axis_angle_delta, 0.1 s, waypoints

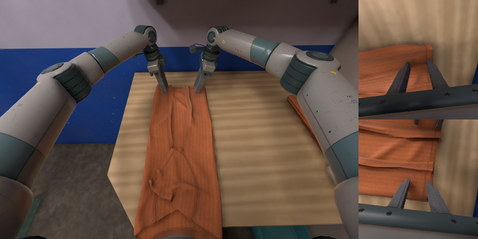R 775 -91 833, 1 23 -97, 100 -1 1, 45. L 777 73 833, 1 -23 -97, 100 0 1, 44. Base. Head 0 50. Camera 134 0 1348, 64 0 -77, 0 -100 0

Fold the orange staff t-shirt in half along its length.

right position: 0.1 0.0 -0.6; rotation: -0.37 -0.91 0.17 0.3
left position: 0.2 -0.1 -0.5; rotation: 0.23 -0.97 -0.11 0.4
base: 0.0 0.0 0.1
head: -0.4 0.0
